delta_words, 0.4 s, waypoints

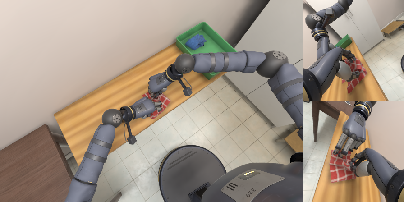R 22 679 282, 0 100 0, -97 0 -26, 0, tips 16 46 121, 24 57 125, 5 47 121, -10 43 56, -22 42 51. L 3 689 197, 30 94 16, -82 34 -46, 38, tips 15 -20 124, 23 -73 125, 6 -74 125, -10 -40 66, -22 -39 59. Base. Camera 751, -1 94 34, 100 1 0

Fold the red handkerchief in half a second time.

R away 1 tipaway 0t502518491i497487494m500495497r500500500l500500500 L left 44 down 2 away 14 tipnear 8 ccw 11 tipleft 11 open 1t500500500i500499500m500500500r500500500l500500500 B500500500
